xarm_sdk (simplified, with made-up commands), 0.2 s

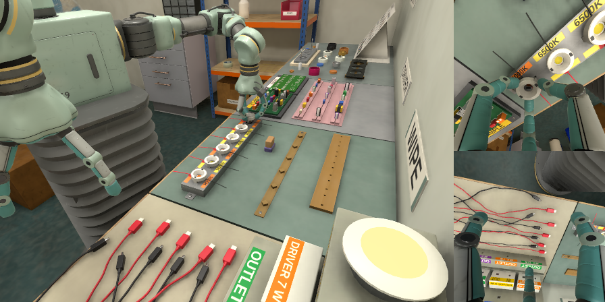R 433 -132 224, 0 0 -100, 0 100 0, 142, tips 0 -82 147, 71 41 147, -71 41 147. L 266 461 54, -2 -1 -100, 12 -99 1, 34, tips 0 24 146, 23 -14 146, -22 -13 146. Base. Camera 837 -156 470, -62 55 -56, 69 72 -6
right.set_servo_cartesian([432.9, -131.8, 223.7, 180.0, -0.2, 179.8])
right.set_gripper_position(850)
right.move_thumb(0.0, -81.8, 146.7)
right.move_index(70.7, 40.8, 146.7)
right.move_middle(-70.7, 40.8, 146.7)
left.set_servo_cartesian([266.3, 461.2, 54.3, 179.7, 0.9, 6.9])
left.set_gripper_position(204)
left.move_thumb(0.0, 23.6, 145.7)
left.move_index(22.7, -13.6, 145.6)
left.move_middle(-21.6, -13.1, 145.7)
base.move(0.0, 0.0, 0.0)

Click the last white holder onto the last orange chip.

right.set_servo_cartesian([432.7, -131.8, 223.8, 179.9, -0.2, 179.8])
left.set_servo_cartesian([266.4, 461.4, 43.8, 179.4, 1.3, 6.6])
left.set_gripper_position(112)
left.move_thumb(0.0, 3.7, 136.4)
left.move_index(-3.8, 2.1, 131.0)
left.move_middle(4.2, 2.4, 131.0)
base.move(0.0, 0.1, 0.0)
